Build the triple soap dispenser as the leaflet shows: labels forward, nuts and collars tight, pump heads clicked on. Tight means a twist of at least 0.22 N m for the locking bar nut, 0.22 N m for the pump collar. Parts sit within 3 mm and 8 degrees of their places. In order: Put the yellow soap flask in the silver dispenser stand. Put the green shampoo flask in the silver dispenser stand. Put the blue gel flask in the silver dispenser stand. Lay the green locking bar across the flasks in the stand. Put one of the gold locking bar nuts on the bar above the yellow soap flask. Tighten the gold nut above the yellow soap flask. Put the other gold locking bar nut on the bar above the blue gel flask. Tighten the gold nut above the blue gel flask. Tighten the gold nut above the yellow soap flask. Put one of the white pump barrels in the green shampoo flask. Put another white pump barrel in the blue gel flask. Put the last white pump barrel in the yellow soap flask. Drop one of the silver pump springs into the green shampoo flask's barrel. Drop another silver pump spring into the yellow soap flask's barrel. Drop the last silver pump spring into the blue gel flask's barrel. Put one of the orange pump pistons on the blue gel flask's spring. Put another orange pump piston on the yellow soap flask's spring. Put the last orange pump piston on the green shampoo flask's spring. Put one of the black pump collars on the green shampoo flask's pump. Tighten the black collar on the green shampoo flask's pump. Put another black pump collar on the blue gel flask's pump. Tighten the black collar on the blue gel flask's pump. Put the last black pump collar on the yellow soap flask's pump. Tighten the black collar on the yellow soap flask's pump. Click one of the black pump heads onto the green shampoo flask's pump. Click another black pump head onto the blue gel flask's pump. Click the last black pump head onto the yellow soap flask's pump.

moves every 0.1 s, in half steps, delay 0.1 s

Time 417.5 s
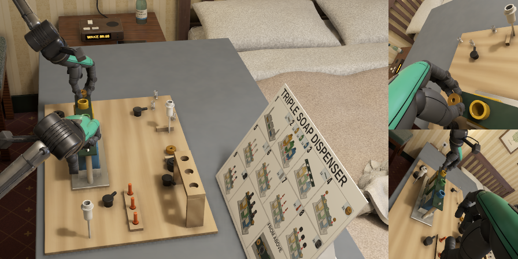C535 R447676476507596528497472596021t516521606i517572607m506543575r490540566l478539559e386672398 L433694569500600499435499424014t517469624i524442625m506437625r490459557l478459552e363622614

L497498505499606497500
L497498505499604497500t496486496r499499499
L498498508499602497500
L500498509499598497500t495486495e459544531
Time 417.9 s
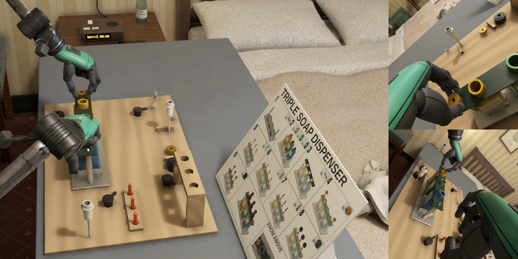C535 R447676476507596528497472596021t516521606i517572607m506543575r490540566l478539559e386672398 L432694569500600499400499490014t517469624i524442625m506437625r490458557l478458551e350634630

L502498510499594497500
L504498509498586499500e497542514
L504498509496574498500
L506498510496552498500
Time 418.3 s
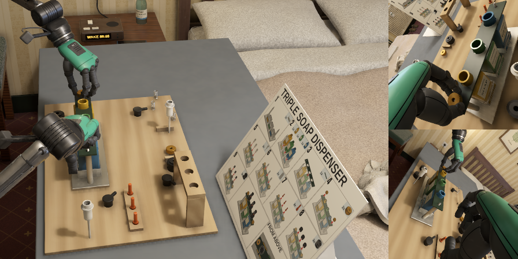C535 R446676476508596528497472596021t516521606i517572607m506543575r490540566l478539559e386673398 L432694569499600500417499556014t517469624i524441625m506436625r490458556l478458551e345643635

L507498508498524499500t493486495
hold
L505498507498500499500
hold
